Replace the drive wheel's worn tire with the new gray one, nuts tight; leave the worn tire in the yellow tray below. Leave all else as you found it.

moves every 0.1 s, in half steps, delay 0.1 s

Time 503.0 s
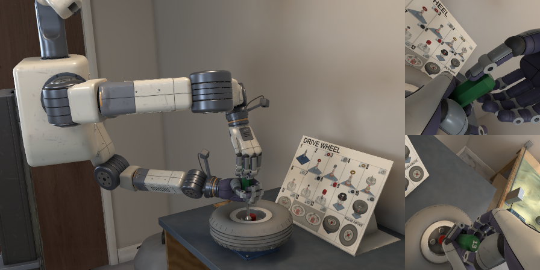C513 R523609602491594532524534409026t515526624i521567625m504567626r487561621l472563609e500539532 L530623589548503412412494452010t515493625i519468583m506467582r491470579l482468571e413622658

R498500501502534500500t502519495
Rt502521494i499488496m500492497
Rt502522493i499487496
Rm501491497
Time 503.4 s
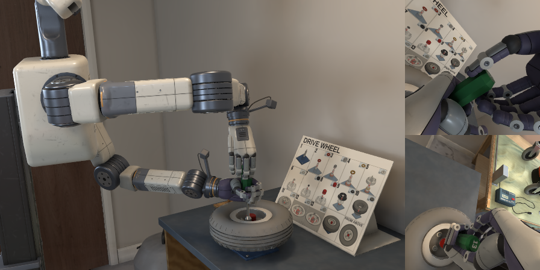C513 R523609602496594534510534406026t515526624i521568625m504567625r487561621l472563609e500539533 L530623589547503412412495452010t515493625i519468583m506467582r491470579l482468571e413622658

Rm501492497
R500500502500498500500t501510498i500494499m500496499
R500500500500496500500t500499500i500501500m500501500
R502500500502480500500t500497500i500503500m500503500r500503500l500503500
R504500501502456500500t500496500i500504500m500505500r500505500l500505500
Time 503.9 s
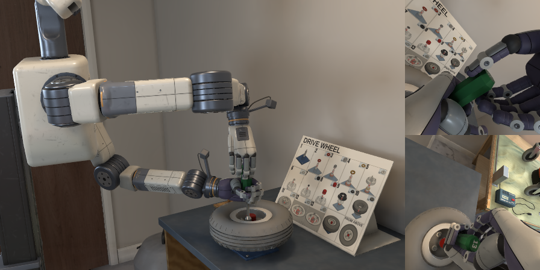C513 R523609602495594533513534407028t515525624i521569625m504568626r487561621l472563609e500539533 L530623590547503412412495452010t515493625i519468583m506467582r491470579l482468571e413622658

R504500501500426500500t500495500i500506500m500506500r500511500l500512500
R504500501500400500500i500503500r500511500
R505500503500386500500l500507500e495486470
R505500505500380500500
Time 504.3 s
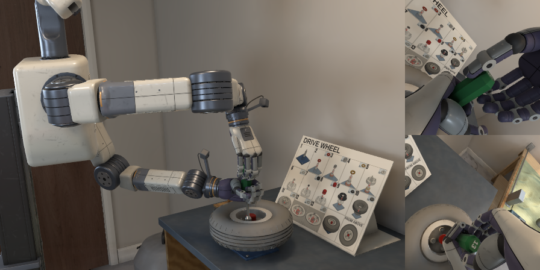C513 R523609602478594526560534428039t515520624i521574625m504574626r487573622l472575609e499538528 L530623590547503412412495452010t515493625i519468583m506467582r491470579l482468571e413622658

R503500505500380500500
R501502504502382500500e494500467
R499500506502382500500
R499500506500378500500e494502474
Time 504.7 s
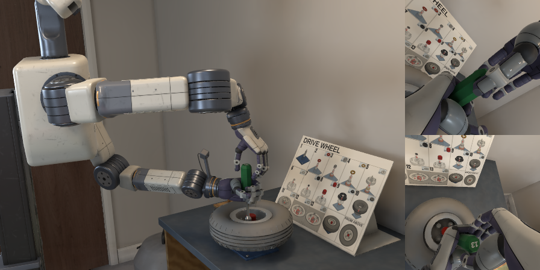C513 R523609602465594502594535496040t515519624i521574625m504574626r487574621l472576609e498537522 L530623590547503412412495452010t515493625i519468583m506467582r491470579l482468571e413621657

R497500505500378500500
R497500505500380500500e496508484
R495500503502382500500
R495500503500380500500
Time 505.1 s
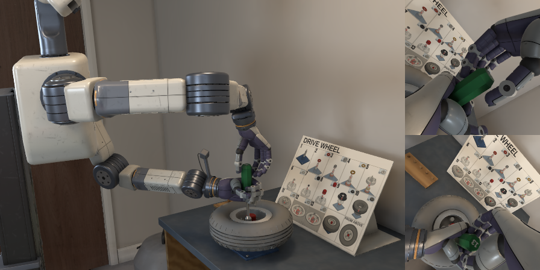C513 R523609603475594475566535567040t515519624i521574625m504574626r487574621l472576609e497539519 L530623589547503412412495452010t515493625i519468583m506467582r491470579l482468571e413621657

R496500501500380500500e502518507
R494502500500378500500
R494500500502378500500e506516524
R494500499502380500500
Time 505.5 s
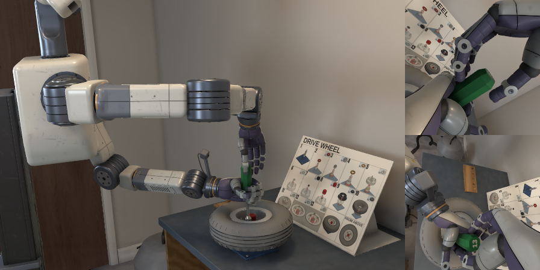C513 R523609602502594465494535594040t515519624i521574625m504574626r487574621l472576609e498543522 L530623589547503412412495452010t515493625i519468583m506467582r491470579l482468571e413621657

R497498497502380500500
R495500497500380500500e506512534
R495502495500378500500
R497500495500378500500e505500536
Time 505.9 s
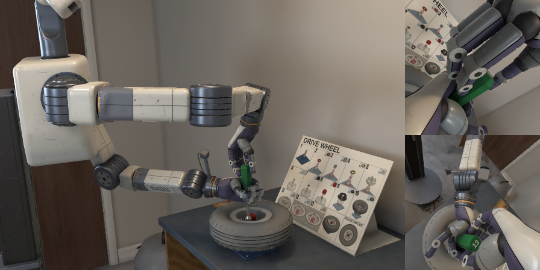C513 R523609602526594478427534559040t515519624i521574625m504574626r487574621l472576609e499545528 L530623589547503412412495452010t515493625i519468583m506467582r491470579l482468571e413621657

R500500494500380500500
R501500494500380500500e503490528
R501500494500380500500
R503500495500380500500
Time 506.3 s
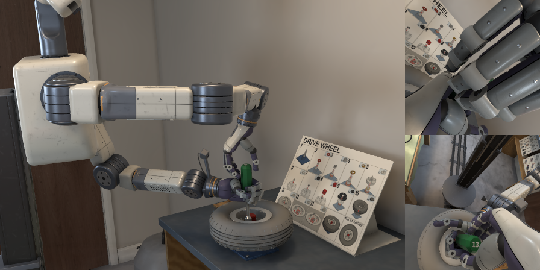C513 R523609602534594505407534485040t515519624i521574625m504574626r487574621l472576609e500545534 L530623589547503412412495452010t515493625i519468583m506467582r491470579l482468571e413622657

R503500495500380500500e502488515
R503500495500382500500
R503500497500414500500
R502500499500458500500
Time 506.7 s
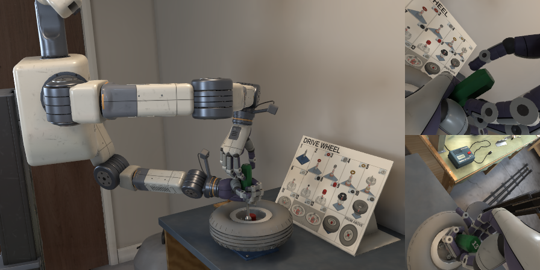C513 R523609602519594528447534422040t515519624i521574625m504574626r487574621l472576609e500543535 L530623590547503412412495452010t515493625i519468583m506467582r491470579l482468571e413621657

hold
hold
hold
R500500502500504500500t500505500i500495500m500494500r500495500l500494500
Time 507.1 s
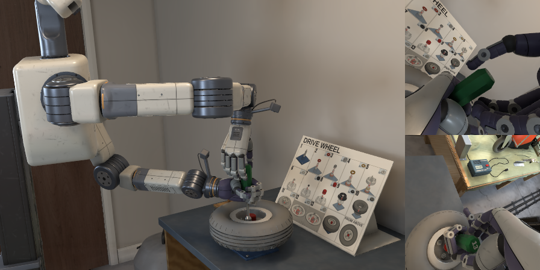C513 R523609602516594530455534417040t515519624i521574625m504574626r487574621l472576609e500543535 L530623590547503412412495452010t515493625i519468583m506467582r491470579l482468571e413621657

R498500500500510500500
R498500501500528500500t500505500i500495500m500494500r500495500l501494500
R498500501500550500500t500504500i500495500m500495500r500495500l501496500e501502504
R497500503500580500500t500499500i500499500m500499500r500495500l500496500
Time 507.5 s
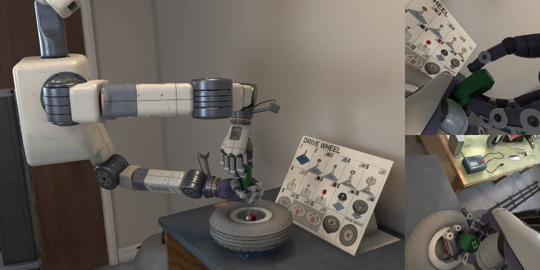C513 R523609602522594527441534427029t515524624i521569626m504567626r487568622l473569609e500543535 L530623589547503412412495452010t515493625i519468583m506467582r491470579l482468571e413621657

R497500503500604500500t502516496i500492498m500496498r500495500l500496500
R497502505500618500500t504533487i499483494m501492496e500510492
R499500506500620500500t505541482i499478492m501489495
R501500504500618500500t505538483m501488495
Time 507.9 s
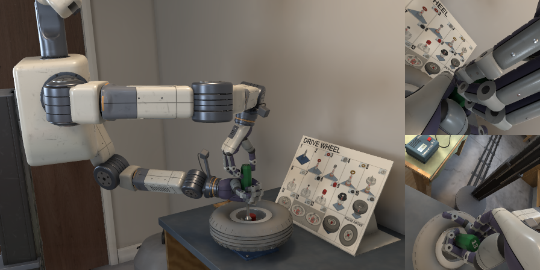C513 R523609602534594504407534488025t515528623i521568625m504568625r487563621l473565609e500545534 L530623589547503412412494452010t515493625i519468583m506467582r491470579l482468571e413622658

R503500505500620500500i499477492m501485495r500499500l500499500e497502472
R503500505500620498500t505534485i499478492m501486495
R505502505500622498500t504530488i499481494m500487495
R505502503500620498500t504525491i498483495m500488496e495492464
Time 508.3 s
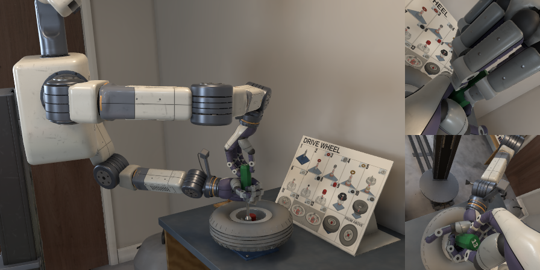C513 R523609603525594477429533562025t514528623i522568625m504568625r487562621l472564609e499546528 L530623590547503412412495452010t515493625i519468583m506467582r491470579l482468571e413621657

R506500501499620498500t504522493i498485496m500489497
R508500500499620498500t503520494i499486496m501490497
R506502500499620498500t502518495i499487497m501491498e495480472
R507502498499620498500t502517495i499488497m501493497
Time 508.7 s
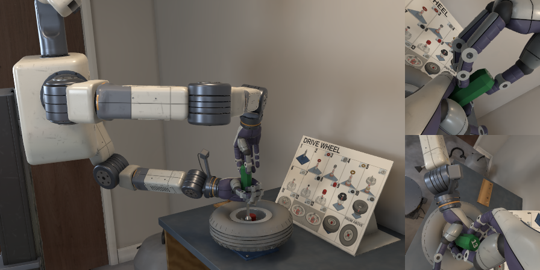C513 R523609603500594466498534594026t515527624i521568625m504567626r487562621l472564609e498543521 L530623590547503412412495452010t515493625i519468583m506467582r491470579l482468571e413621657

R505500495498622500500t502516495e497474487
R505500497498622500500t502517495m501493498
R505500497498622500500t502522493i499486496m501492497e500476502
R503500495498622500500t503526491i499483495m501490497
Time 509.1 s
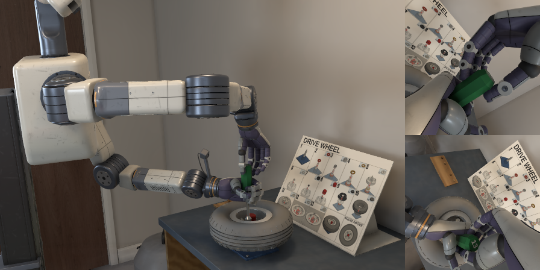C513 R523609602475594477569534564026t515527624i521568625m504567625r487562621l472564609e497538519 L530623589547503412412495452010t515493625i519468583m506467582r491470579l482468571e413621657

R501500494500620502500t503527491
R501500494500620502500e506488526
R499500496500620502500t503526491
R497500495498620501500t503524492i499484496m501491497
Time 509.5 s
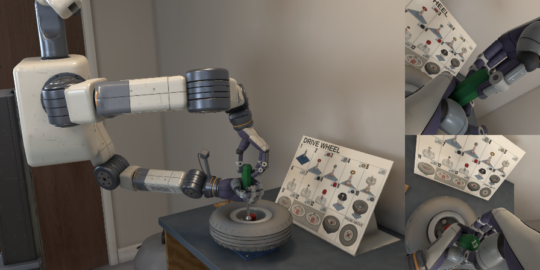C513 R523609602466594503594534493025t515528624i521568625m504567626r487562621l472564609e498536523 L530623589547503412412495452010t515493625i519468583m506467582r491470579l482468571e413622658

R497502495500620502500t502521493i499485496
R497502497500620502500t502520494i499486496m501492497e506506533
R495502497500620502500t502518494i499487496
R494502499500620502500t502517495e505506536
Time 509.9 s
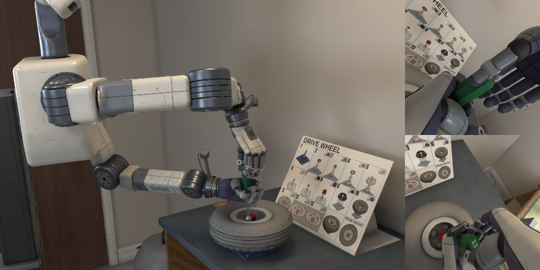C513 R523609602479594527557534425025t515527624i521568625m504567626r487562621l472564609e499537529 L530623589547503412412495452010t515493625i519468583m506467582r491470579l482468571e413621657

R494500499500612500500i499488497m500493497
R496500501500574500500t502521493i499487496m500492497
Rt503524492i499485496
R500500500502506500500m501491497
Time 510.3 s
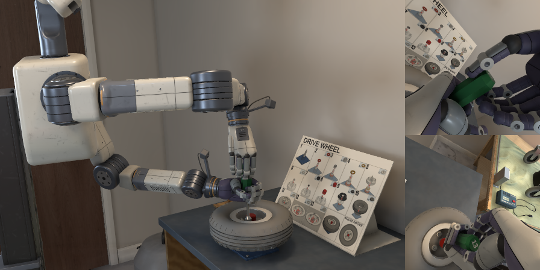C513 R523609602496594533511533406025t515527624i521568625m503567625r487562621l472564609e500539533 L530623590547503412412495452010t515493625i519468583m506467582r491470579l482468571e413621657

Rt503525491i500484495
hold
Rt501513497i499492498m500495499
R501500502502496500500t500499500i499500500m499500500
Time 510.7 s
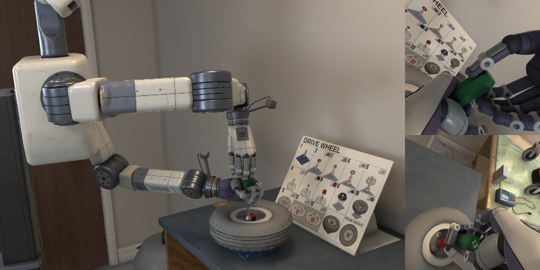C513 R523609602496594534511534406025t515527624i522568625m504567626r487562621l472564609e500539533 L530623589547503412412495452010t515493625i519468583m506467582r491470579l482468571e413621657

R502500500502484500500t500498500i499502500m500502500r500502500l500502500
R502502500500462500500t500496500i500504500m500505500r500505500l500505500
R504500501500432500500t500495500i500506500m500507500r500511500l500511500
R506500501500404500500t500495500m500505500r500510500l500510500e496488474
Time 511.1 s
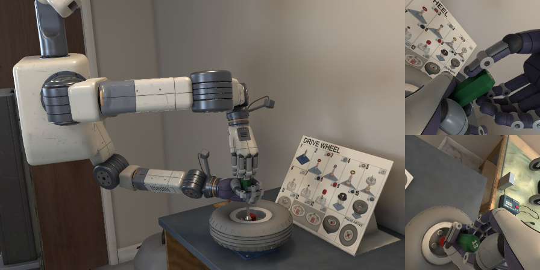C513 R523609602487594532534534412035t515523624i521573625m503572626r487568622l472570609e500539532 L530623590547503412412495452010t515493625i519468583m506467582r491470579l482468571e413621657

R506500501500386500500i500501500m501502500
R503500505500380500500e494490466
R503500505500378500500
R500500506500378500500e493492469
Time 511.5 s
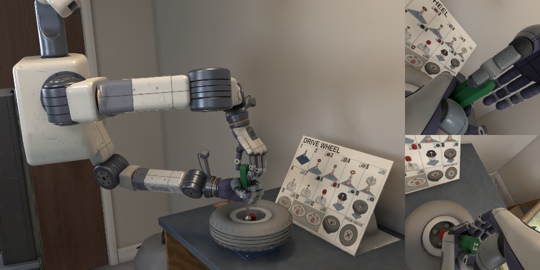C513 R523609602468594513587534465040t515520624i521574625m504574626r487574622l472576609e499537525 L530623590547503412412495452010t515493625i519468583m506467582r491470579l482468571e413621657

R499500506500380500500
R500498506500380500500
R499498506502380500500e495506478
R497502503500378500500
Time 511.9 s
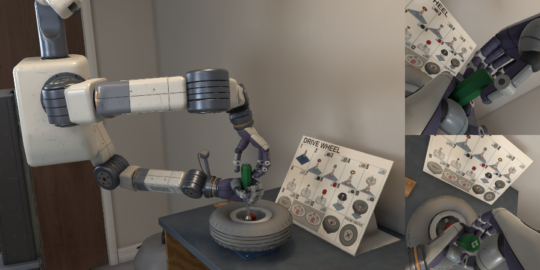C513 R523609603469594485585535541040t515519624i521574625m504574626r487574621l472576609e497537520 L530623590547503412412494452010t515493625i519468583m506467582r491470579l482468571e413622658

R495502503500378500500
R493502502500380500500
R495500503502378500500e503520505
R496500501502378500500
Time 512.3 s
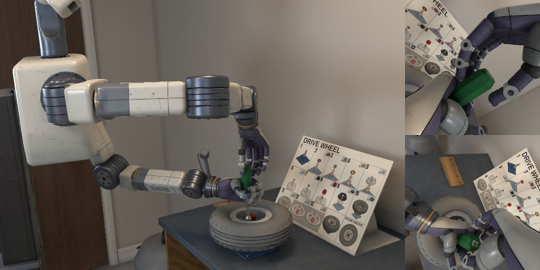C513 R523609602490594467526535590040t515519624i521574625m504574626r487574622l472576609e497541520 L530623589547503412412495452010t515493625i519468583m506467582r491470579l482468571e413621657

R494500500500378500500
R492500498500376500500e506514526
R495500497500376500500e506510533
R497500497500378500500
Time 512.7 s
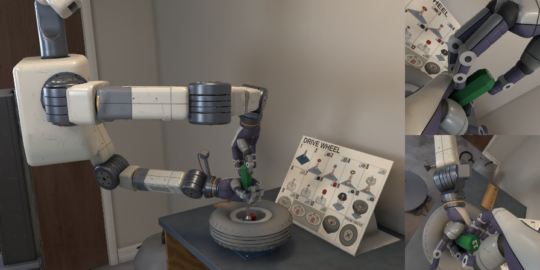C513 R523609602518594471449534579040t515519624i521574625m504574626r487574622l472576609e498544525 L530623589548503412412494452010t515493625i519468583m506467582r491470579l482468571e413622657

R497500495500378500500
R498500493500380500500e504502532
R500500494500380500500
R500500494500378500500e503494528
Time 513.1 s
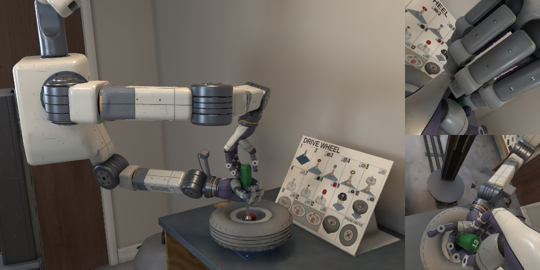C513 R523609602534594495407534515040t515519624i521574625m504574626r487574622l472576609e499545531 L530623589547503412412495452010t515493625i519468583m506467582r491470579l482468571e413621657

R501500496500380500500
R503500495500378500500e502486517
R503500497500404502500
R500500498500450502500
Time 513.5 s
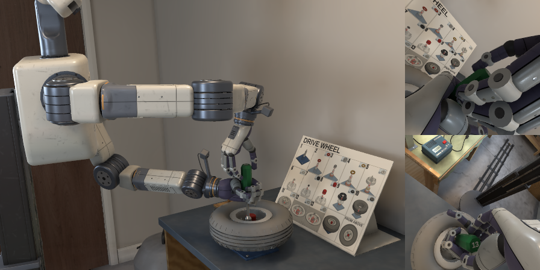C513 R523609602527594521424534444040t515519624i521574625m504574626r487574621l472576609e500543535 L530623590547503412412495452010t515493625i519468583m506467582r491470579l482468571e413621657

R500500500
hold
hold
R500500500500504500500t500505501i500495500m500494500r500495500l500494500
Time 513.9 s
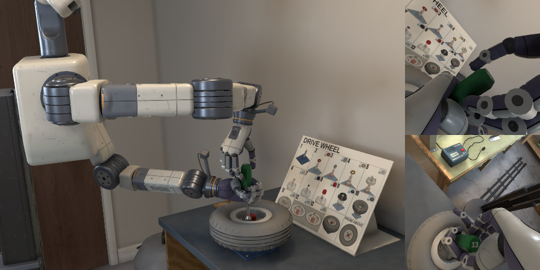C513 R523609602525594522428534439040t515519624i521574625m504574626r487574621l472576609e500543535 L530623589547503412412495452010t515493625i519468583m506467582r491470579l482468571e413621657

R500500500500510500500
R500500500500528500500t500505500i500495500m500494500r500495500l500495500
R498500501500550500500t500506500i500495500m500495500r500495500l500496500
R497500503500580498500t501510498i500496499m500497499r500494500l500495500e500506492
